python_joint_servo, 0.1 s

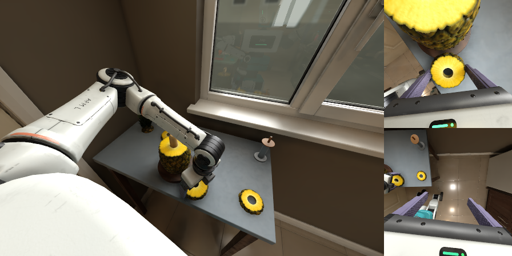R joints -21 140 47 88 -44 102 -147, 402 -282 413, 0 0 -100, 0 -100 0, 128. L joints 94 34 -114 122 78 -81 163, 358 171 21, 6 19 -98, 96 -28 0, 110. Torso joints 395. Base. Head 33 40. Camera 142 46 524, 65 41 -64, 54 -84 0
right.servo_j([-0.372, 2.440, 0.816, 1.538, -0.763, 1.784, -2.560])
right.gripper.move(0.128)
left.servo_j([1.649, 0.598, -1.998, 2.130, 1.354, -1.406, 2.847])
left.gripper.move(0.110)
torso.move(0.395)
base.move(0.000, 0.000, 0.000)
head.move(0.568, 0.699)

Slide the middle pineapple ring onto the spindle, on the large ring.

right.servo_j([-0.371, 2.440, 0.816, 1.539, -0.763, 1.784, -2.560])
left.servo_j([1.681, 0.625, -1.946, 2.153, 1.423, -1.414, 2.823])
left.gripper.move(0.109)
